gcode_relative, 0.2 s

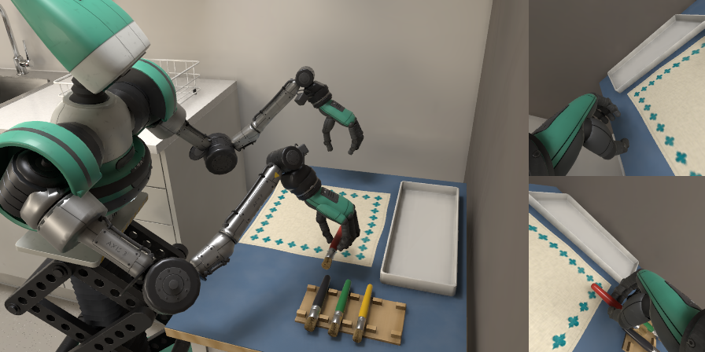R 564 12 69, 1 -1 -100, 100 -4 1, 12, tips 15 33 124, 20 60 126, 4 59 125, -13 56 122, -28 57 109. L 553 377 111, -1 0 -100, -98 18 1, 44, tips 15 -18 124, 21 -76 125, 4 -76 125, -12 -77 122, -28 -79 109. Base. Camera 605 -842 705, -19 85 -49, 98 19 -6

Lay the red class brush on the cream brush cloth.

T1 G91 G1 X-33.8 Y45.4 Z0.1 A0.0 B0.0 C0.0 S0.0
T2 G91 G1 X0.0 Y0.0 Z0.0 A0.0 B0.0 C0.0 S43.8
